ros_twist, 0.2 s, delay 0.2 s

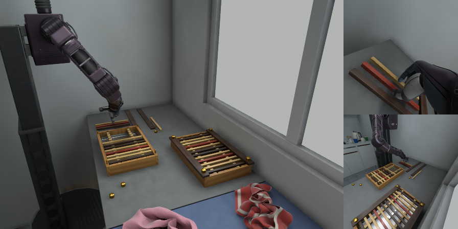R 305 -18 36, 2 10 -99, 16 98 11, 11, tips 13 23 105, 13 56 105, 5 36 63, -8 34 55, -18 33 50. Base. Camera -52 -1330 614, 47 80 -38, 86 -51 -1

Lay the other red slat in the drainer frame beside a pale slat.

twist: {linear: {x: 0.000, y: 0.005, z: -0.032}, angular: {x: 0.00, y: 0.00, z: 0.00}}
gripper: {position: 0.011}
thumb: {thumb_x: 0.000, thumb_y: 0.000, thumb_z: 0.000}
index: {index_x: 0.000, index_y: 0.000, index_z: 0.000}
middle: {middle_x: 0.000, middle_y: 0.000, middle_z: 0.000}
ring: {ring_x: 0.000, ring_y: 0.000, ring_z: 0.000}
little: {little_x: 0.000, little_y: 0.000, little_z: 0.000}
cmd_vel: {linear: {x: 0.000, y: 0.000}, angular: {z: 0.00}}
